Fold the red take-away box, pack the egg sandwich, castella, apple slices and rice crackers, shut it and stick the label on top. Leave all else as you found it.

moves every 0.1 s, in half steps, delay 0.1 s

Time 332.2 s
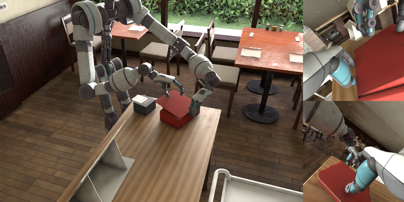C534 R533745636540590482583456465088t522505653i530613655m506613655e385754664 L566767613482596481554526580040t521472653i530412655m505412654e550705743

R495544504494502494500t500497500
R497532501491502489500
R501524498489502488500
R502522497487502487500
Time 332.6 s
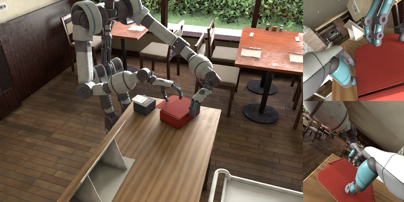C534 R532753637544587478581451466089t521504653i530613655m506613655e379756670 L566767613482596480554526580040t521472653i530412655m505412654e550705743

R506516492488504485500t500496499
R508512491490504486500
R508508491492502490500
Rt499499500 Lt501500500
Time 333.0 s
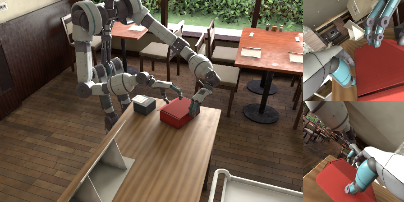C534 R533755636550582472576443468091t522502653i530613655m506613655e377758676 L566767614482596481554526580040t521472653i530412655m505412654e549705743

hold
Lt502500500
Rt500501501
hold
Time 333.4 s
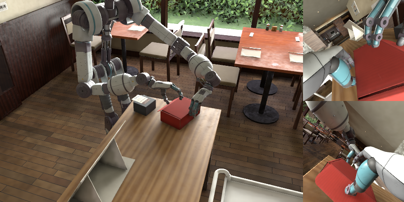C534 R533755636551581470575441469092t521501653i530613655m506613655e377758677 L566767614482596481554526580041t520473653i530412655m505412654e550705743

R499510497496498495500t500501501
R499512497494498491500t500501500
R501516496492500490500t500501500 Lt503500500
R504514493492500490500
R508510491493500493500
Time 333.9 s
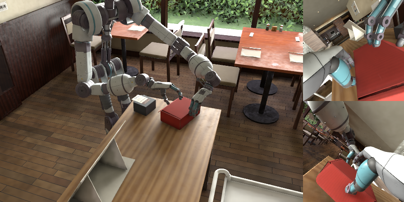C534 R533756636553578468573438471090t521503654i530613655m506613655e375759680 L566767614482596480554526580041t521473653i530412655m505412654e549705743

R509504490494500494500
R509500490496500492500t501500500
R508496488494500491500
R507490490494500491500t500503500
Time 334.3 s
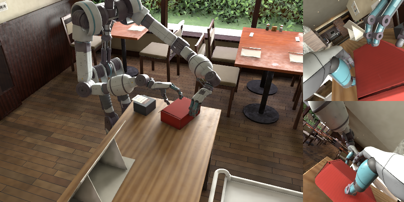C534 R533755636555576466572436472093t521500653i530613655m506613655e376759681 L566767613482596481554526580041t521473653i530412655m505412654e549705743

R507488493494500491500t500505500
R506490494t499508501 Li501500500
Rt499509501
Rt499509501 Lt503499499
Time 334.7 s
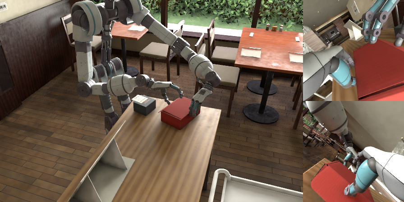C534 R534753635557574464569433473095t522498653i530613655m506613655e376759683 L566767613482596480554526580041t521473653i530412655m505412654e550705743

Rt499510501
R502500497t499510501 Lt503499500
R496502499503496502500t499510501
R491502503509492508500e482484437 Lt501499500i500501500m500501500
R491496503513492516500t500508500e490478421 Lt500495500i500504500m500502500
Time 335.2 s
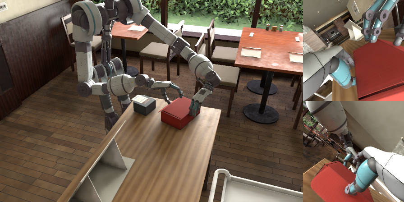C534 R533753635557575465570434473090t521503653i530613655m506613655e375759681 L566767613482596480554527580040t522472653i530412654m505412654e549705743

R492492504517492518500t501504500e505478428 Lt500493499i500505499m500503499
R486498517517494518500t500501500e502484451 Li500503499m500501499
R473512530515496520500t500496500e490490472 Lt500499500i500499500
R463522538513496516500t500494500e480496491 Lt500506501i500495501m500497501
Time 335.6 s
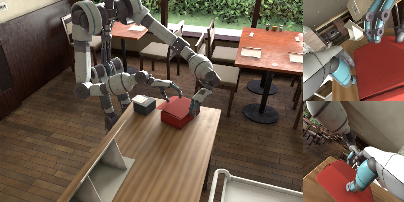C534 R531753637549584476579446470083t521510654i530613655m506613655e375755668 L566767613482596481554526580031t522466652i530416654m505414654e549705743

R462518535511496512500t500494500 Li500494501
R473514523 Li500495501
Rt501497500 Li500498500
Rt501499500 Lt500501500
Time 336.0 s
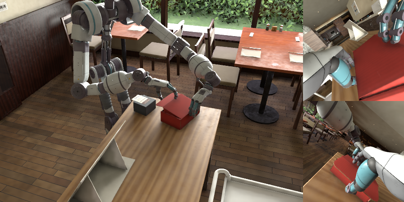C534 R524757644541589483584455469089t521504654i530613655m506613655e370755668 L566767613482596481554526580040t521471653i530411655m505412654e550705743

Li500501500
Li500501500
hold
R504498498504498508500 L500500500502500504500i500501500
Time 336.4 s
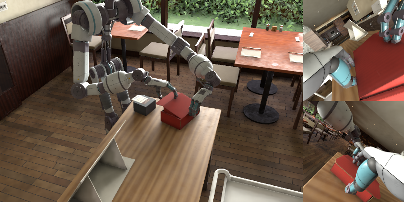C534 R524756644541590483584455468090t522503654i530613655m506613655e370755668 L566767613482596480554526580041t522472653i530411655m505412654e550705743

R512492493512496518500 L501500498509500511500
R519490489515494520500i499499500 L502502497513500516500
R519492486513494516500 L502504497517500518500
R516494487504498505500 L500506500514500514500
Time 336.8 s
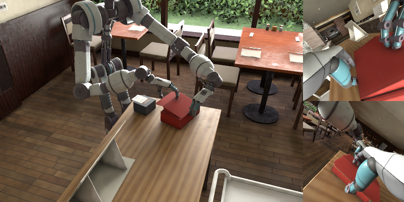C534 R526755643532594491589467468090t522503654i530613655m506613655e376753661 L566767613474596486552526582040t521472653i530412655m505411655e549703739

R513488487490502486500i501500500
R512484489481506475500
R512482489477506470500
R520480485479504474500 L501500503500500500500
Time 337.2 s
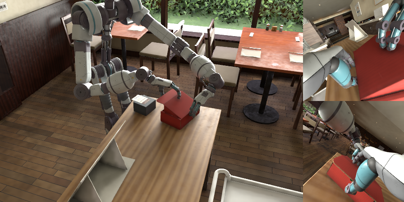C534 R529753640541590484585456469090t522503654i530613655m506613655e377753661 L565767614469595491550524583040t521472653i530412655m505411655e547701734

R527486477485504480500
R525490478490502486500
R514498490
hold
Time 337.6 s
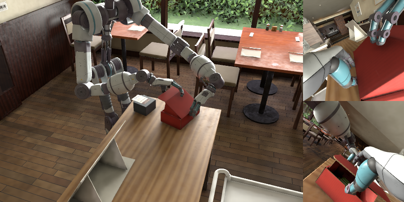C534 R534749636551582475578443473091t522502653i530613655m506613655e377755667 L566767614469595491550524583040t521472653i529412655m505411655e547701734

Rt499501500
hold
R506502494 L500502500503500502500t501501501i501500500
R513500487497500498500 L501502498506500506500
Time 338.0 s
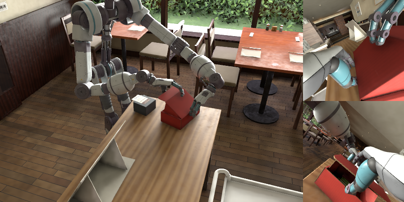C534 R534749636551582475578443473091t521502653i530613655m506613655e377755667 L566767614469595491550524583040t521472653i529412655m505411655e547701734

R522500481496500495500t500502500 L501502498508502510500
R530500477496502495500 L499504497509502511500
R532502474498502496500 L499502497508500510500i501501499
R530504477
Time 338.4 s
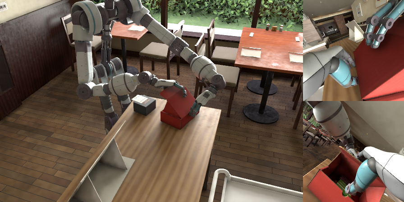C534 R539749632553580472576440474090t521503653i530613655m506613655e381755667 L566767614463593496549523584041t521473654i530412655m505411655e545699728

R526512479502498501500 L499500502
R527516482504498505500 Li499500501
R526522479504498508500 Lt501500499
R528526480508498510500 Li500500501
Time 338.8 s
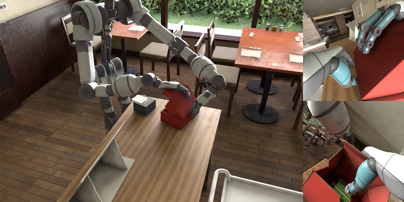C534 R544751628552581473577442473090t521503653i530613655m506613655e386754663 L566767614462592497548523584041t520473654i530412655m505411655e545698726

R525522481503500502500 Lt503499499
R525524478492502490500
R521526480489502488500i499498500 Li502500500
R514524486493502496500t500499500i499496501 Lt505500501
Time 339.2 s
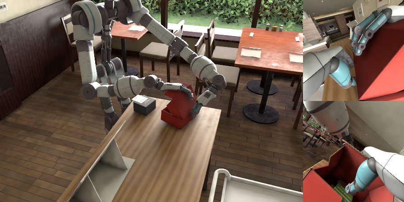C534 R549751625556577471573437475091t521503653i530616654m506613655e390753663 L566767614462592496548523585040t519472652i528411655m505411655e545698725

hold
Ri500494501 Lt506501501
Lt507501501
R502518494502500508500i500493501 Li503501499
R496506499504500512500e497490472 Lt507501501i504502499
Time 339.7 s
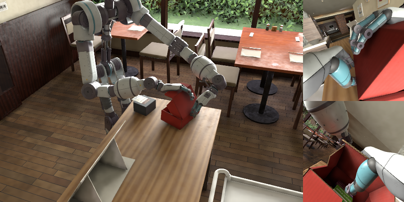C534 R549751624559575470571434476092t521503653i530616654m506613655e390754666 L566767614462592496548523585040t519472653i528411655m505411655e545698725

R487496505507500514500i500494501 Lt508502501
R481486511508498513500i500494501 Li503502500
R472480520509498511500i500499500m500497500 Lt505501500
R463470526509500511500i500503500m500493500
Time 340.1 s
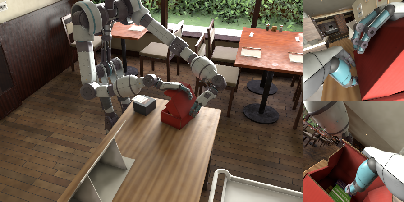C534 R546750626554579472575440474089t521502653i530610655m506613655e388753662 L566767614462592497548523585041t523473654i532412654m505411655e545698726

R456458533513504513500m500490500 Li499500500
R453446534513508516500m500489500 Lt500499500i498499501
R457434529514512519500i500502500m500489500 Lt499499500
R461424522515516520500m500489500 Lt498499499
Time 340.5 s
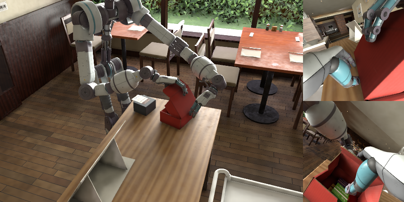C534 R538741632547586477579448467085t521502653i530613655m506603655e386753661 L566767614462592497549523584042t526474654i531412654m505411655e545698726

R466420518515520520500t500505501i500499500m500499500
R466420518510522517500t501517500i500490500m500498499e565490493 Lt497499500
R467428516507522512500t501528499i500482500m500496498e551478467
R468438515503524509500t500496499i500503499m500499500e544478467 Lt498500500
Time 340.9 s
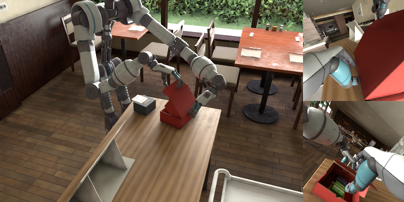C534 R530726636534592481579461452074t522509654i530610655m506596654e397752661 L566767614462592497549523584041t523472653i530412655m505411655e545698726

R477456509503520507500t499489500i500506500m500497501e537486484
R488478507t499490500i500504500m500495501e524494500
Rt500504500i500493500m500491501
Rt500509500i500490500m500490500
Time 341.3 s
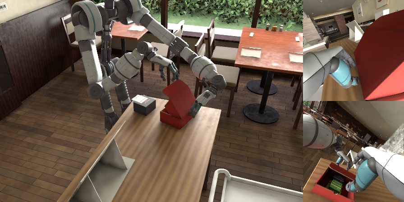C534 R525716638528594479574465442070t521510654i530609655m506591654e403749657 L565767614462592497548523584041t521472653i530412655m505411655e545698726

Rt500511500i500490500m500489500
Rt500511500i500490500m500494500
R500502500t500511500i500490500m500494500
Rt500511500i500490500
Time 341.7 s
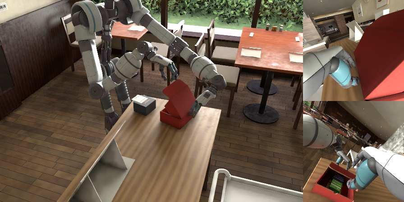C534 R525716638527594479574465442046t521522654i530596655m506579655e404749657 L566767614462592497548523584041t521472653i530412655m505411655e545698726

Rt500511500i500490500
Rt500511500i500489500
Rt500505500i500493500
Rt500505500i500493500
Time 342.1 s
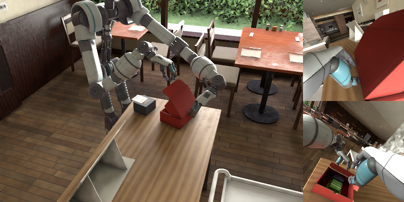C534 R525716638527594479574466442024t522535654i530583655m506575655e404749657 L566767614462592497548523584041t521472653i530412655m505411655e545698726

R500502500t500507498i500494498m500498499
R502508497502500504500t500502500i500497500m500499500 L499500502
R506514492504500505500t500501500i500499500 L496500502
R508518488504498505500m500501500 L496502502
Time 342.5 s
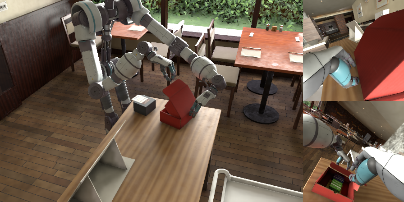C534 R525717638526594479574466442013t522542653i529575654m506574654e404749657 L565767614462592497548523584041t521472653i530412655m505411655e545698726

R508520488504498505500 L496502502
R507518490504500505500 L496502502
R507516493504500505500 L496500502i500500499
R504518498504500505500
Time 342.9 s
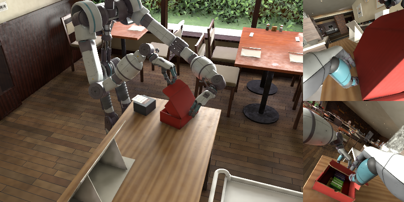C534 R526721636523596482576471442014t522541653i529575655m506575654e405748657 L565767614462592497548523584041t521472653i530412655m505411655e545699728

R500518500 L499500502
R499512502502500501500 Li499500500
hold
hold
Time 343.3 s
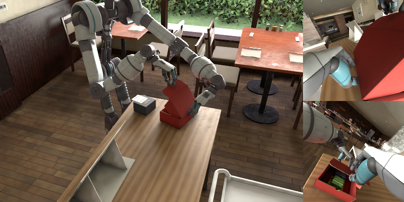C534 R527724636521597484576474441014t521541653i529575655m506575654e405749657 L564767615462592497548523584041t521472653i530412654m505411655e545699728

R501502498
R500504500t500501500
R491514506496500495500 Li501500500
R485524512492500490500
R480536515488500485500
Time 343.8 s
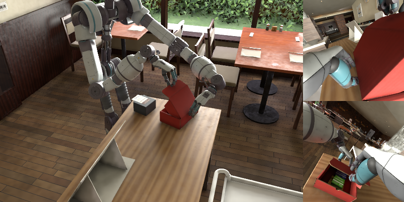C534 R526725636522596484576473441014t521541653i529575655m506575654e403749658 L564767614462592497548523584041t521472653i529412654m505411655e545699728

R481542514486500481500
R481552514483500479500
R485554512481500475500
R489556509480500472500t500502499e404516546
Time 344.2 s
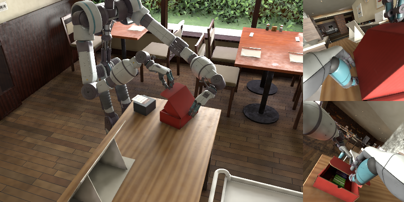C534 R523732639533591475572459444014t521541654i529575655m506575654e388754664 L564767615462592497548523584041t521472653i530412654m505411655e545699728

R492554504481500475500
R499550502483500479500 Li500500501
R504544498486500481500
R504530498
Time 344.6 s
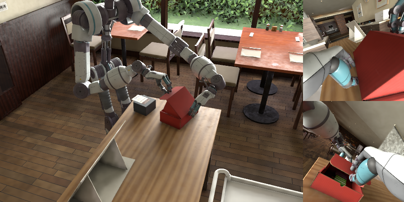C534 R521742640547581464564441451014t521541653i529575655m506575654e372757673 L564767614462592497548523585041t521472653i530412655m505411655e546699728

R502514497496500495500
Lt501500501
hold
Ri501502501 Li501501499
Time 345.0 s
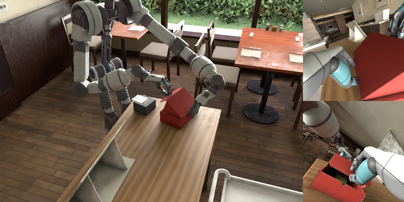C534 R522745640551577461561436453013t521541653i529573654m506575654e368757677 L565767614462592497548523585041t521472653i529412655m505411655e545699728

R504504498 Lt502500500
R507510493500498500500
R509514490500496500500
R512516486t500502500i500503500
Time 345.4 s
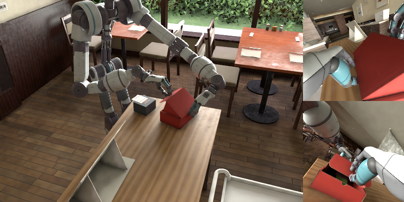C534 R522746639552577462561436454013t521541653i530573654m506575654e368757677 L565767614462592497548523585040t521472654i530412654m505411655e545699728

R514518486i500504501
R518518488t500500501
R516516487t500499500i500507502
R515516488m500502501
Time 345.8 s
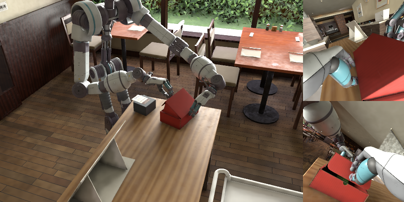C534 R525749637552576462562436455010t521542653i530572654m506574654e369757676 L565767614462592497548523585040t521472653i530412654m505411655e545699728

R512516489t500499500i500507502 Lt502501500
R510520492i500507502m500503502
R507522493i500508502
R506520494i500508502 Lt503501500
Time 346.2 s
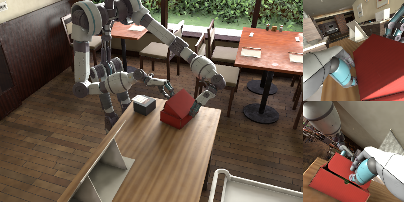C534 R526751636552576461561435455011t521541653i530573654m506572653e370757677 L565767614462592497548523585041t520472653i529412654m505411655e545699728

Rm500506503
Ri500507502
Rm500507503 Li502501501
Lt504501500
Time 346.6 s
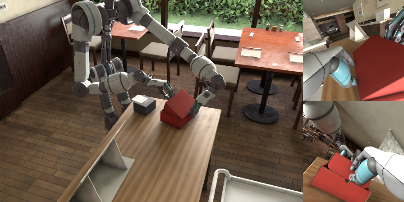C534 R526752637553575461561434455012t521541653i530575655m506572654e370758678 L565767614462592496548523585041t520472653i529412654m505411655e545699728

Rm500507503 Li503501500
hold
R507516493m500507503e506496484
R506524494m500508502
R502532497i500505501 Li503501500
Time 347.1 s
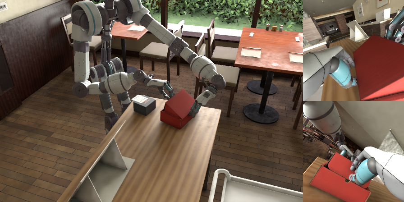C534 R526752637553575461560434455013t521541653i530576655m506573655e370758678 L565767614462592496547523585041t521472653i529412655m505411655e546699728

R501534498i500504501 Lt504500500
R501534498m500509503
R501532498i500503501m500510504 Li503501500
R502524497i500502501m500511504 Lt505501501
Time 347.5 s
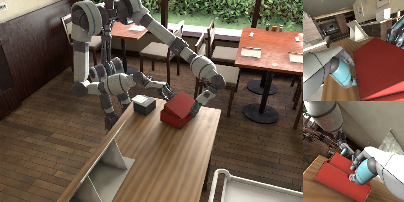C534 R524757638553575460560434455013t521541653i530577655m506572653e367758681 L565767614462593496547523585041t521472653i529412655m505411655e546699728

R506514494i500502500 Li503501500
Ri500501500m500512504
hold
Ri500501500
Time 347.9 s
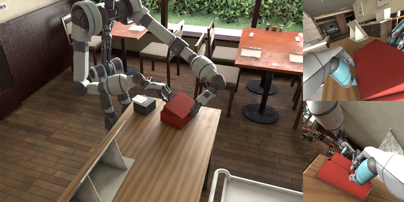C534 R523759638553575461560434455013t521541653i530577655m506572654e366758682 L566767614462593496547523585041t522473653i530412655m505411655e546699728

R506508494i501500500m499513504 Lt504500500
R500506500i501500500 L493502503
R492500504504496505500i500499500m499514505 L497502501
R486490510506496509500i499498500 L499502497t503500500
R483474510509498511500m500509502 L503500495
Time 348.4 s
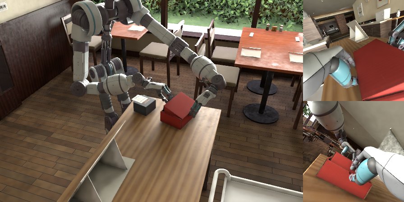C534 R522759639552576461561435455016t521541653i530577655m505578656e365758682 L566767614462592497548523585041t523473653i531412655m505411655e545699727

R492446504515500520500m500503500e529486432 Lt500499500
R508418496520500528500m500492497 Lt497500500i499500500
R532410481524498533500m500490497 Li498499500
R551424467525498534500m501492498 Li498499500
